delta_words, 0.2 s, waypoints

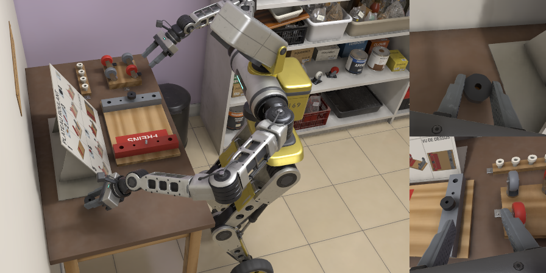R -134 1190 1652, -69 62 -38, -48 0 88, 62. L -271 1302 1006, -76 64 8, 10 0 100, 35. Base. Camera 2169, 6 70 72, 100 -8 0

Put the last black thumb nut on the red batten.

R right 0 L right 49 up 19 away 19 cw 8 close 10 B500500500
